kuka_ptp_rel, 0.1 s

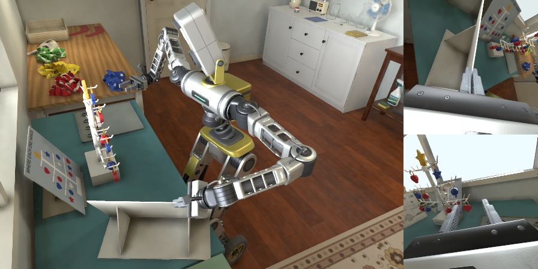R joints 40 125 -117 102 -116 -81 20, 200 -565 261, 99 11 0, 11 -99 1, 52. L joints 78 83 -82 99 -45 57 153, 453 306 255, 33 -72 -61, -54 -67 51, 3. Torso joints 378. Base. Camera 833 878 1026, -52 -62 -58, -78 63 2

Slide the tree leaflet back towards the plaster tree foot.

L: PTP_REL {A1 0.06, A2 -0.09, A3 0.05, A4 -0.13, A5 0.01, A6 0.27, A7 -0.17}
L: GRIP(2.7)
